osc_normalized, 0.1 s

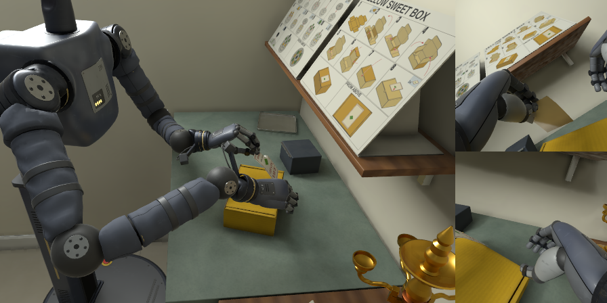R 623 -114 125, 20 51 -84, 96 7 27, 30, tips 15 25 125, 21 70 125, 4 70 125, -12 70 122, -27 72 109. L 551 24 182, 88 -3 -47, -47 2 -88, 0, tips 15 -44 123, 21 -52 126, 4 -54 125, -12 -44 120, -27 -50 109. Base. Camera 546 -841 717, -7 85 -53, 99 11 4

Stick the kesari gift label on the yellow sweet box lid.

[0.000, 0.000, 0.000, 0.000, 0.000, 0.000, 0.38, 0.000, 0.000, 0.000, 0.000, 0.000, 0.000, 0.000, 0.000, 0.000, 0.000, 0.000, 0.000, 0.000, 0.000, 0.000, -0.020, -0.079, -0.022, 0.003, 0.000, -0.036, 0.99, 0.000, 0.000, 0.000, 0.000, 0.000, 0.000, 0.000, 0.000, 0.000, 0.000, 0.000, 0.000, 0.000, 0.000, 0.000, 0.000, 0.000, 0.000]
